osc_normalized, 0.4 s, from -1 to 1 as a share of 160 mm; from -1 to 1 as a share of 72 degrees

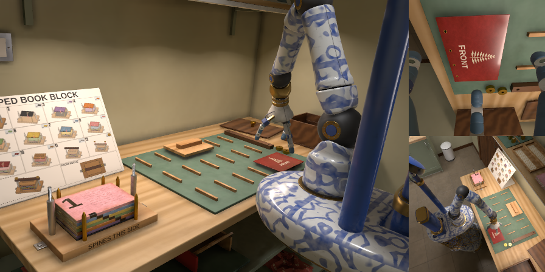R 370 -259 116, 2 -30 -95, 85 -50 17, 113, tips 0 -90 143, 76 44 144, -13 8 147. Base. Camera -265 873 508, 64 -71 -31, -72 -69 8

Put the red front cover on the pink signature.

[-0.028, -0.295, -0.199, 0.016, 0.024, 0.001, -0.59, 0.000, 0.000, 0.000, 0.000, 0.000, 0.000, 0.000, 0.000, 0.000, 0.000, 0.000, 0.000]
